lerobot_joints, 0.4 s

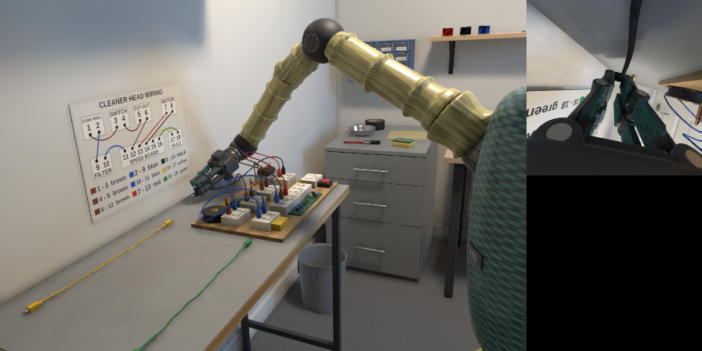R joints 129 32 -26 80 76 -76 44, 822 -580 55, 59 72 -37, -78 63 0, 12. Torso joints 476. Camera 500 701 499, 9 -95 -31, -100 -7 -6
{"j1.pos": 129.4, "j2.pos": 31.6, "j3.pos": -25.9, "j4.pos": 80.4, "j5.pos": 75.9, "j6.pos": -76.1, "j7.pos": 43.8, "grip.pos": 10, "t1.pos": 475.7}

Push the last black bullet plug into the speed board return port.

{"j1.pos": 136.2, "j2.pos": 17.8, "j3.pos": -37.0, "j4.pos": 80.6, "j5.pos": 65.2, "j6.pos": -75.1, "j7.pos": 56.0, "grip.pos": 0, "t1.pos": 474.6}
